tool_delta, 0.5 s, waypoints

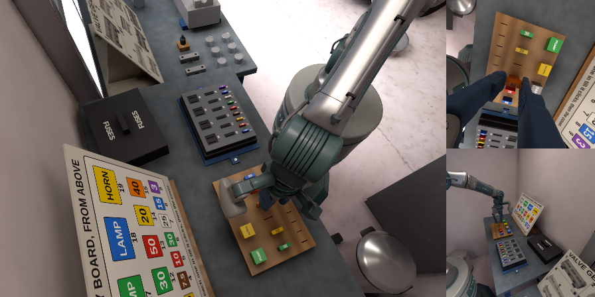R 137 562 174, 0 100 -1, -92 -1 -39, 28. Camera 1524, 6 88 48, 100 -7 0

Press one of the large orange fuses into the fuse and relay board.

R308501493500500500490
